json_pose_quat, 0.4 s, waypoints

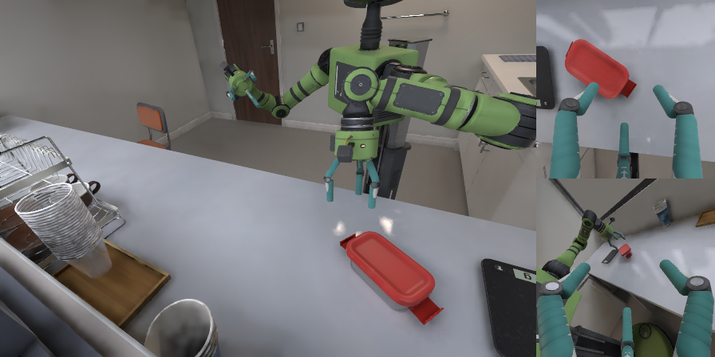R 466 -76 275, -4 99 -14, 100 3 -4, 102. L 369 452 170, 15 32 -94, 95 -31 5, 84. Camera 634 810 526, -18 -80 -57, -95 28 -9
{"right": {"position": [0.466, -0.076, 0.275], "rotation": [0.483, -0.534, -0.533, -0.444], "gripper": 0.102}, "left": {"position": [0.369, 0.452, 0.170], "rotation": [0.086, -0.795, -0.580, -0.157], "gripper": 0.084}}

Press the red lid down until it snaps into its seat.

{"right": {"position": [0.467, -0.076, 0.275]}, "left": {"position": [0.372, 0.449, 0.188], "rotation": [0.068, -0.793, -0.579, -0.178]}}
